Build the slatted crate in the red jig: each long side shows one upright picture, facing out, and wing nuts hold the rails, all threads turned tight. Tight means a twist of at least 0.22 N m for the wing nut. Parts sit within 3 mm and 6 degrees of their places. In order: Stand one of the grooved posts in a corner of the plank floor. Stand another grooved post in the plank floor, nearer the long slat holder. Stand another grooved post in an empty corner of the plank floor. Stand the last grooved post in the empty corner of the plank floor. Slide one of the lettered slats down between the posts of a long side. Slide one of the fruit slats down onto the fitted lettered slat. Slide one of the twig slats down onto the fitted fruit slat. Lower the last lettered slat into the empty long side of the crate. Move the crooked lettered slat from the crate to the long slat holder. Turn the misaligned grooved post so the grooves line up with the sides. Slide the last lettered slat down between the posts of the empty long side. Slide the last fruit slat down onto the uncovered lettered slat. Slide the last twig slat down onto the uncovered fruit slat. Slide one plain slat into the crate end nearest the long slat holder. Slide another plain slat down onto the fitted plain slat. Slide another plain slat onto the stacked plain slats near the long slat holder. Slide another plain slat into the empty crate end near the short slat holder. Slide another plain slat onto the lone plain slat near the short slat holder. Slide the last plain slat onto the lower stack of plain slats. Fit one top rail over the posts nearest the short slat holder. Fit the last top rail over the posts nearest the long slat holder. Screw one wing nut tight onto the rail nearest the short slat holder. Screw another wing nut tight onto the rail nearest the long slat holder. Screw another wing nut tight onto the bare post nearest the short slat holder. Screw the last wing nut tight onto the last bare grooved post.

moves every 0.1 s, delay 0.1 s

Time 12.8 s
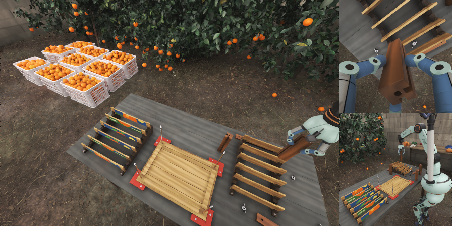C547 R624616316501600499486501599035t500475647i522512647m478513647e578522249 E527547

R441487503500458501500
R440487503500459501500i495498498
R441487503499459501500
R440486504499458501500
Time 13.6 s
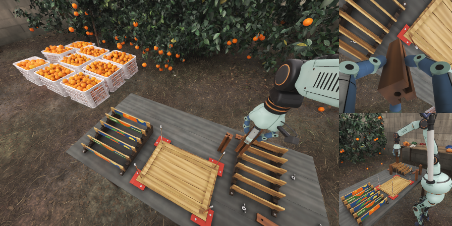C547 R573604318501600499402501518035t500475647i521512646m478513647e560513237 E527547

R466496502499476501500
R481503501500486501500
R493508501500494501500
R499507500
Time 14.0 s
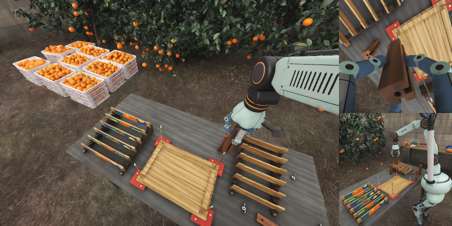C547 R564605318500600499400500494035t500475647i521512646m478513647e558513237 E527547

hold
R500500500
Rt500505498i496499499m505496498
R500500500
R500501499
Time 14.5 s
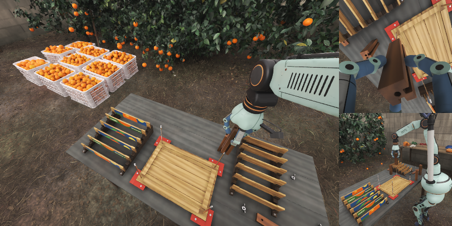C547 R563606318500600499400500494035t500475647i521513646m478513647e558513237 E527547

R501503498500500499500
hold
R500501500
R500502500
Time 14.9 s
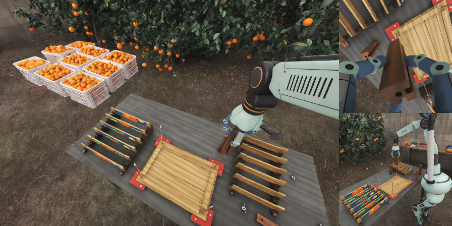C547 R564607318501600499400501494035t500475647i521513647m477513647e558513237 E527547

R500505500
R500507500
R500507500
R500504500
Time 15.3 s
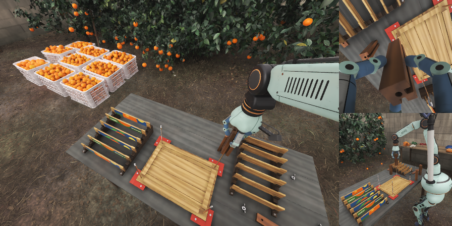C547 R564609318501600499400501494035t500475647i521513647m477513647e558513238 E527547

hold
hold
R500513500
R500527500
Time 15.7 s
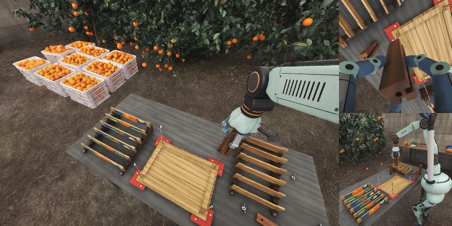C547 R564610318501600499400501494035t500475647i521513647m477513647e558513238 E527547

R500536501
R500541500
R500543500500500501500i497497498
R500543500
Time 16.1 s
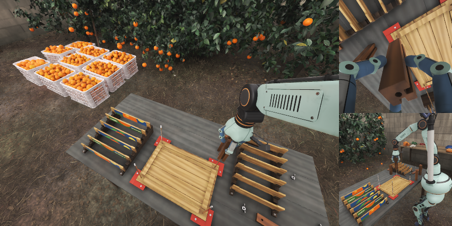C547 R564624318501600499400501494035t500475647i521513647m477513647e559516245 E527547

R501543500
R501540500
R500532500500499500500
R500524500
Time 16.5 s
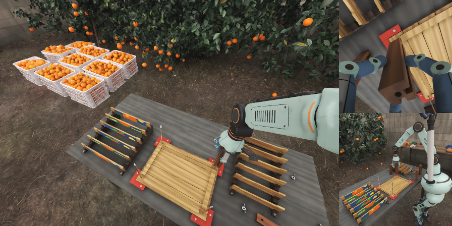C547 R564645318500600498400500494035t500475647i522512646m478513647e560522257 E527547

R500517500
R500513500
R500507500
Rt500504499i497499500m504496499
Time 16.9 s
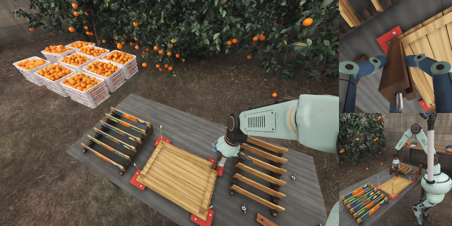C547 R564651318500600498400500493035t500475647i522512646m478513647e561525260 E527547

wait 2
Rt500502499i498499499m502498499
Rt500500499i500500499m500500499
Rt500498500i502501500m498501500
Rt500496500i504502500m496502500
Rt500496500i504502500m496502500
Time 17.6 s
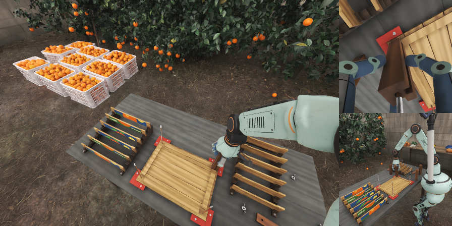C547 R564652318500600499400500493039t500473647i523513646m476514647e561525260 E527547

hold
Rt500498500m499501500
hold
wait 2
R500488500t500489500i510506500m491505500
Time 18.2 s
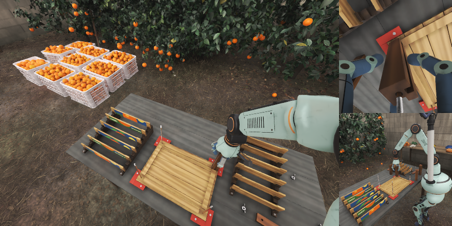C547 R564652318500600499400500493045t500469647i526515646m473516647e561525260 E527547

R500475500
R500465499
R500461499t500496500m496502500
R500458500
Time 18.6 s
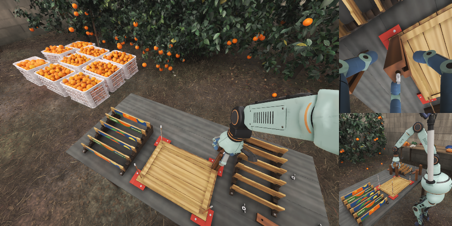C547 R564640318500600499400500493066t500459647i535520646m465520647e560521255 E527547

R500461500
R500469500
R500479500
R500490500
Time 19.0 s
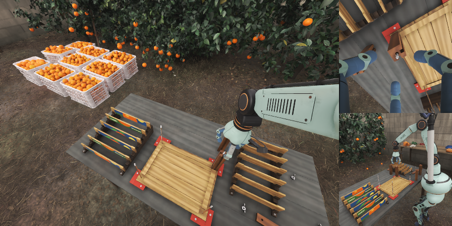C547 R564624318500600499400500493067t500458647i536521646m464521647e559516245 E527547

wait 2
R500500500
hold
B499502500
B498506500
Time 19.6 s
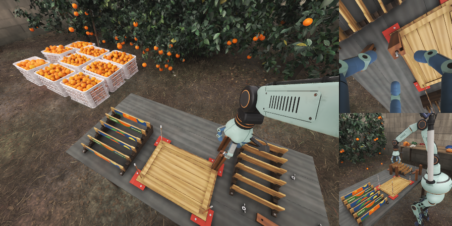C547 R564624318500600499400500493067t500458647i536521646m464521647e559516244 E527547

B497510500
B496514500
B494518500
B493522500
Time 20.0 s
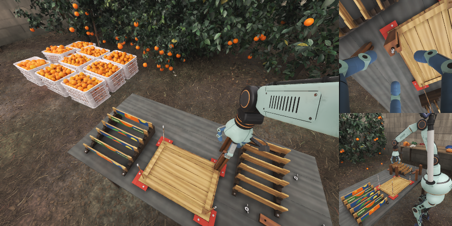C547 R564624318500600499400500493067t500458647i536521646m464521647e559516244 E527547

B492525500
B492528500
B491531500
B490533500
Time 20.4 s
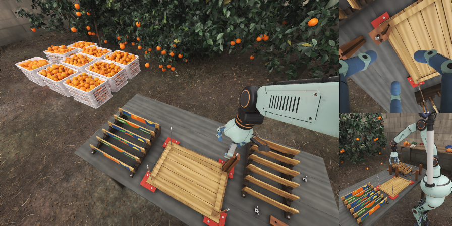C547 R564624318500600499400500493067t500458647i536521646m464521647e557516245 E527547

B489535500
B489536499
B489537499
B488538500
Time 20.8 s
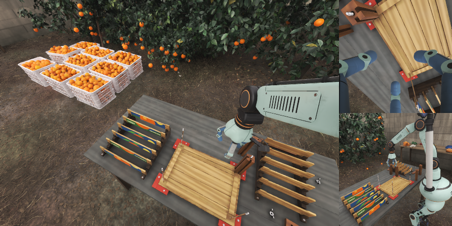C547 R564624318500600499400500493067t500458647i536521646m464521647e557516245 E527547

B488538500
B488538500
B489537500
B489536500
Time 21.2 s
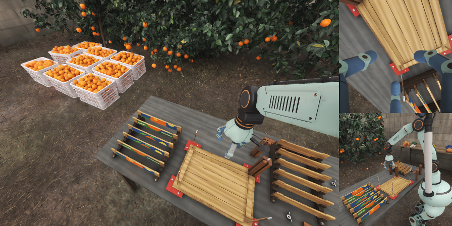C547 R564624318500600499400500493067t500458647i536521646m464521647e559516245 E527547

B490534500
B490532500
B491530500
B492527500
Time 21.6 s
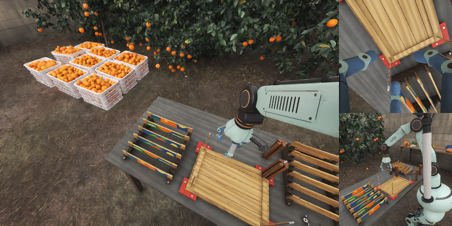C547 R564624318500600499400500493067t500458647i536521646m464521647e557516245 E527547

B492524500
B493521500
B495517500
B496513500
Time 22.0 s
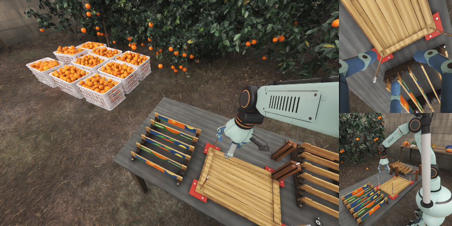C547 R564624318500600499400500493067t500458647i536521646m464521647e558516245 E527547

B497509500
B499505500
hold
hold
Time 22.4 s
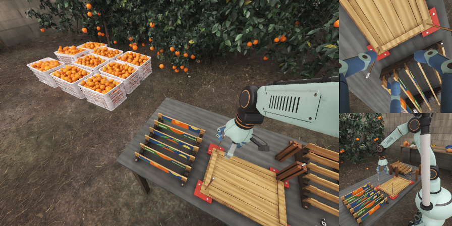C547 R564624318500600499400500493067t500458647i536521646m464521647e559516245 E527547

hold
hold
hold
hold
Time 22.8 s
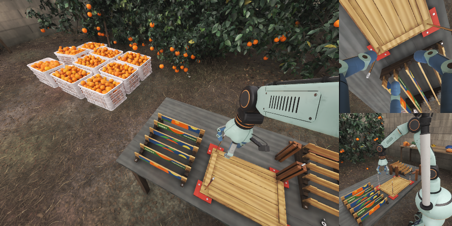C547 R564624318500600499400500493067t500458647i536521646m464521647e559516244 E527547

hold
R511501501500504500500
R523502503500509500500
R536503505500514500500
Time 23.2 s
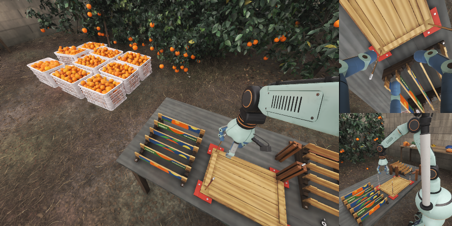C547 R568624318500600499400500499067t500458647i536521646m464521647e560516245 E527547

R546504506500518500500
R554504507500521499500
R558505507500523499500
R559505507500523499500
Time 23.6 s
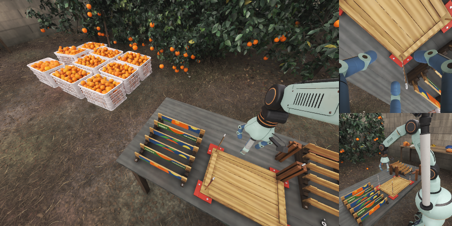C547 R591626321499600498404500529067t500458647i536521646m464521647e568520251 E527547

R559505508501523499500
R559505508501523499500
R558505507500523499500
R558505507500523499500
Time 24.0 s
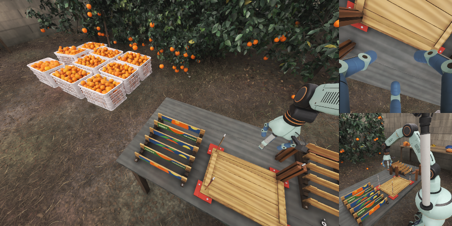C547 R613628324499600499418500557067t500458647i536521646m464521647e576525256 E527547

R558505508501523499500
R558504508501523499500
R558504507500522500500
R553505506500520500500
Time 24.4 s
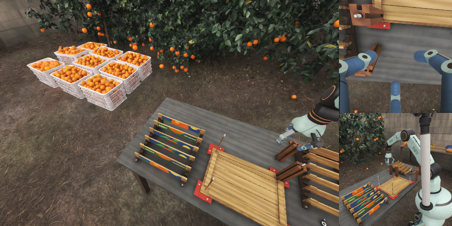C547 R641630328499600499445500584067t500458647i536521646m464521647e592539264 E527547

R547506506500518499500
R531507504501513499500
R516509502501507499500
R505506501
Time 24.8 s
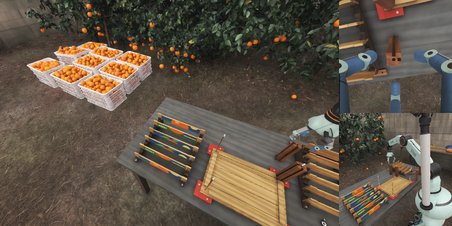C547 R656633330499600500463500593067t500458647i536521646m464521647e601549267 E527547

hold
R500500500
R500500500
R500502500t500506500i495497500m505497500
R499511501500498500500t500503499i496498499m504498499
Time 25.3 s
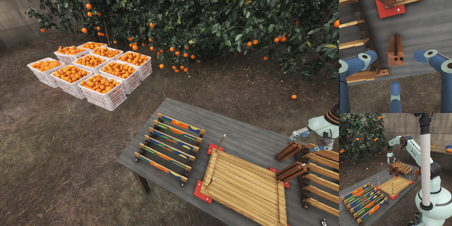C547 R656634330499600500463500593067t500458647i536521646m464521647e601549267 E527547

R499520501500497500500t500514497i483490496m518490495
R500525501500497500500t500505500i496498500m505497500
R500527500i497499501m503498501
R500528500t500500501i499499501m501500501
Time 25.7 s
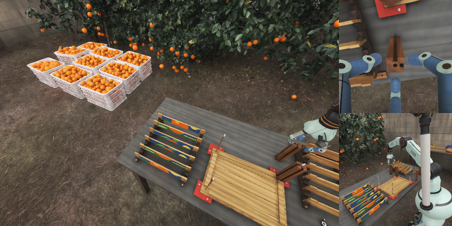C547 R656641331499600500460500592044t500468645i525515645m476514644e602552268 E527547

R500527500t500514495i483490493m517490493
R500524500t500502500i500500501m499500500
R500518500t500506499i493496498m507496498
R500511500t500495502i508503503m490506503
